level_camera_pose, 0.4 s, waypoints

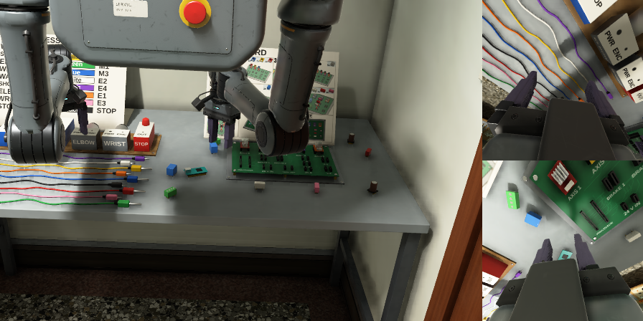R -24 621 1283, 0 100 0, 82 0 -58, 44. L -442 594 1220, 0 100 0, 76 0 65, 94. Base. Camera 696, 3 47 88, 100 -5 0
R494655571500600500582500442044 L390648555500600500576500565094 B500500500

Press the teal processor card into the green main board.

R479658555500600500542500409044
